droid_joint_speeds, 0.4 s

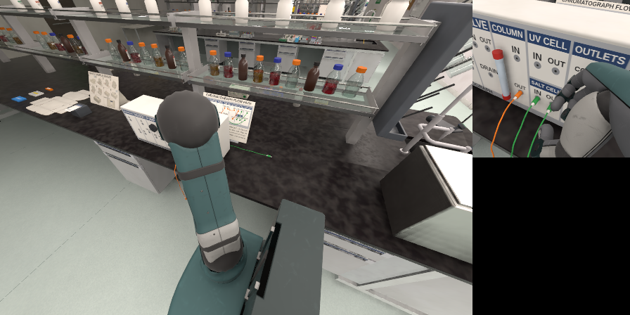R joints 44 12 133 -16 52, 453 -332 1019, 60 8 -80, 12 -99 0, 12, tips 17 28 107, 17 66 108, 6 44 74. Torso joints 642. Base. Head -66 46. Camera -27 99 1595, 29 -64 -72, -91 -41 0

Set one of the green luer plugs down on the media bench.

[0.00, 0.01, -0.01, 0.00, 0.00, 0.87, 0.000, 0.000, 0.000, 0.000, 0.000, 0.000, 0.000, 0.000, 0.000, 0.000, -0.280, 0.001, -0.019, 0.00, 0.00]
